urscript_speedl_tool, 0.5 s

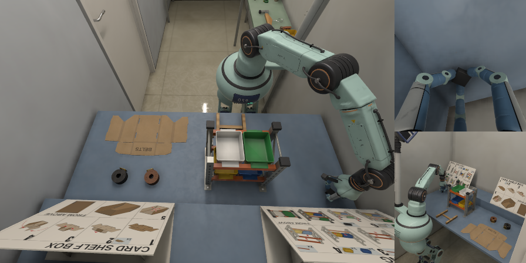R 560 821 180, 0 100 0, 80 0 60, 27, tips 0 -18 145, 22 12 146, -19 11 146. Base. Camera 842, -2 86 52, 100 2 0

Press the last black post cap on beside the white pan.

speedl(in_tool([0.000, -0.001, -0.078, 0.00, 0.00, 0.00]), a=5)
rq_move(234)
set_thumb([0.000, 0.000, 0.000])
set_index([-0.001, 0.004, 0.001])
set_middle([0.000, 0.000, 0.000])
set_base([0.000, 0.000, 0.000])
